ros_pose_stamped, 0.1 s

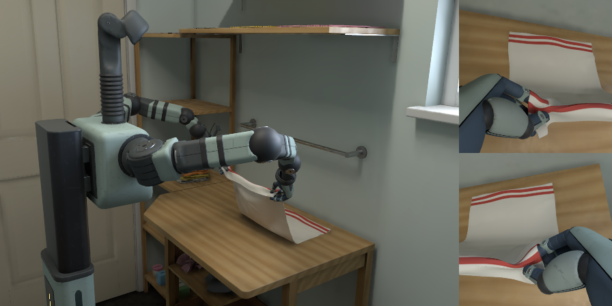R 552 -139 216, -18 84 -51, 76 -21 -62, 0, tips 13 40 101, 18 47 104, 4 48 104, -11 44 102. L 552 142 223, -18 -84 -51, -76 -21 62, 0, tips 14 -40 102, 18 -49 106, 3 -38 103, -10 -38 102. Base. Camera -393 -1246 726, 55 80 -25, 82 -57 1
right_pose: {position: {x: 0.5523, y: -0.1387, z: 0.2162}, orientation: {x: -0.767, y: -0.409, z: -0.136, w: 0.476}}
right_gripper: {position: 0.0000}
right_thumb: {thumb_x: 0.0127, thumb_y: 0.0401, thumb_z: 0.1012}
right_index: {index_x: 0.0184, index_y: 0.0473, index_z: 0.1044}
right_middle: {middle_x: 0.0037, middle_y: 0.0480, middle_z: 0.1039}
right_ring: {ring_x: -0.0105, ring_y: 0.0444, ring_z: 0.1022}
left_pose: {position: {x: 0.5524, y: 0.1421, z: 0.2232}, orientation: {x: 0.766, y: -0.407, z: 0.139, w: 0.478}}
left_gripper: {position: 0.0000}
left_thumb: {thumb_x: 0.0141, thumb_y: -0.0401, thumb_z: 0.1021}
left_index: {index_x: 0.0177, index_y: -0.0486, index_z: 0.1057}
left_middle: {middle_x: 0.0027, middle_y: -0.0375, middle_z: 0.1034}
left_ring: {ring_x: -0.0105, ring_y: -0.0379, ring_z: 0.1024}
base: {forward: 0.0000, left: 0.0000, turn_left: 0.000}

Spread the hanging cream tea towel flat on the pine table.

right_pose: {position: {x: 0.5410, y: -0.1384, z: 0.2055}, orientation: {x: -0.767, y: -0.406, z: -0.132, w: 0.479}}
right_thumb: {thumb_x: 0.0147, thumb_y: 0.0527, thumb_z: 0.0950}
right_index: {index_x: 0.0169, index_y: 0.0377, index_z: 0.1002}
right_middle: {middle_x: 0.0036, middle_y: 0.0450, middle_z: 0.1026}
right_ring: {ring_x: -0.0106, ring_y: 0.0448, ring_z: 0.1022}
left_pose: {position: {x: 0.5412, y: 0.1424, z: 0.2115}, orientation: {x: 0.767, y: -0.404, z: 0.134, w: 0.479}}
left_thumb: {thumb_x: 0.0151, thumb_y: -0.0549, thumb_z: 0.0944}
left_index: {index_x: 0.0167, index_y: -0.0355, index_z: 0.1002}
left_middle: {middle_x: 0.0038, middle_y: -0.0345, middle_z: 0.1016}
left_ring: {ring_x: -0.0105, ring_y: -0.0378, ring_z: 0.1024}
